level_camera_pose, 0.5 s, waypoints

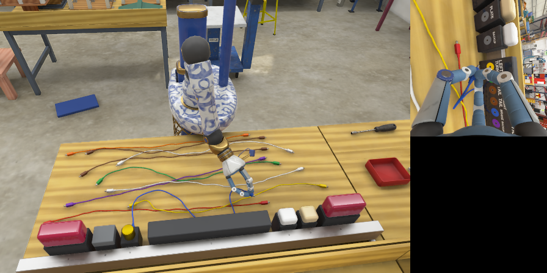R 189 883 577, 56 51 -65, -44 -48 -75, 2, tips 0 -14 146, 0 0 140, -11 7 146. Base. Camera 962, 2 72 70, 100 -2 0
R547721394556551435456452425002t500500500i500500500m500500500 B500500500

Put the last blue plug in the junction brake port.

R529720392530549418429454447000t500511494i498499499m511488492
